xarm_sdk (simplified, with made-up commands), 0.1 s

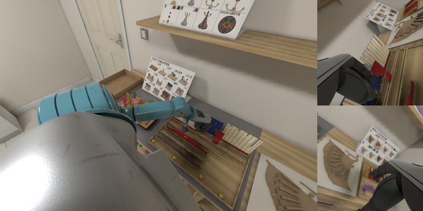R 395 -339 1074, 0 0 -100, 100 0 0, 96, tips 15 -12 123, 21 106 124, 4 106 125. L 457 282 931, 17 -6 -98, -91 37 -18, 13, tips 15 -33 125, 21 -61 125, 5 -60 125. Base. Head 60 45. Camera 74 70 1487, 35 61 -71, 87 -50 0
right.set_servo_cartesian([394.8, -339.3, 1074.0, -180.0, 0.0, 90.0])
right.set_gripper_position(850)
right.move_thumb(15.0, -12.0, 123.1)
right.move_index(21.2, 105.6, 124.3)
right.move_middle(4.1, 106.3, 125.3)
left.set_servo_cartesian([457.2, 281.5, 930.5, -169.7, 0.6, -112.3])
left.set_gripper_position(112)
left.move_thumb(15.1, -33.1, 124.7)
left.move_index(20.8, -60.8, 125.4)
left.move_middle(4.6, -60.5, 125.4)
base.move(0.0, 0.0, 0.0)
head.move(59.9, 45.4)

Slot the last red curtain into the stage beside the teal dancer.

right.set_servo_cartesian([394.9, -339.4, 1073.9, -180.0, 0.0, 90.0])
left.set_servo_cartesian([479.2, 269.5, 929.5, -169.1, 1.0, -102.7])
left.set_gripper_position(113)
left.move_thumb(15.3, -33.3, 124.7)
left.move_index(20.6, -61.3, 125.4)
left.move_middle(4.6, -60.5, 125.3)
base.move(-0.1, 0.2, 0.0)
